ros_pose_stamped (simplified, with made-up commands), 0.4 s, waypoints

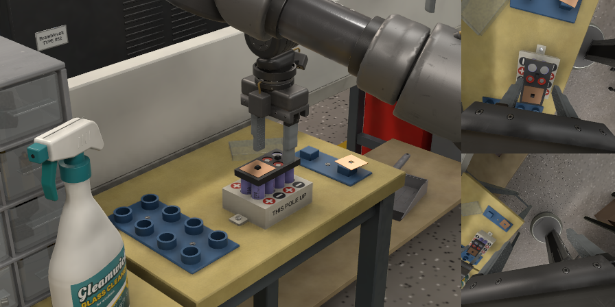R 398 -189 309, -1 0 -100, -52 -86 0, 110. L 504 173 109, 0 0 -100, -100 -2 0, 58. Camera -281 972 681, 66 -59 -46, -67 -74 -2
right_pose: {position: {x: 0.3985, y: -0.1894, z: 0.3094}, orientation: {x: -0.963, y: 0.269, z: 0.004, w: 0.001}}
right_gripper: {position: 0.1100}
left_pose: {position: {x: 0.5039, y: 0.1730, z: 0.1090}, orientation: {x: -0.716, y: 0.699, z: -0.002, w: 0.000}}
left_gripper: {position: 0.0582}

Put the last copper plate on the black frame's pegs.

right_pose: {position: {x: 0.3990, y: -0.1912, z: 0.3092}, orientation: {x: -0.963, y: 0.271, z: 0.000, w: -0.001}}
left_pose: {position: {x: 0.4904, y: 0.0304, z: 0.0826}, orientation: {x: -0.682, y: 0.731, z: 0.001, w: 0.001}}
